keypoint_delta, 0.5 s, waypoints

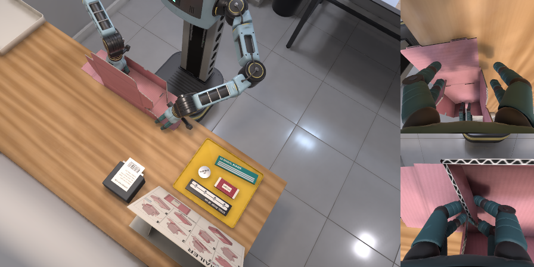R -268 1196 787, -8 100 1, 84 7 -54, 0, tips 17 4 127, 19 17 130, -19 7 127, -19 -7 128. L -22 1171 560, -30 93 23, -67 -4 -74, 91, tips 19 53 131, 19 -54 131, -19 -53 131, -19 54 131. Base. Camera 1215, 9 92 38, 99 -10 0

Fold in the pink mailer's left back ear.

R503513499494498498494499498t500519485i500493501m500488494r500514493 L492500571504501477491503499t500500500i500500500m500500500r500501499 B500500500
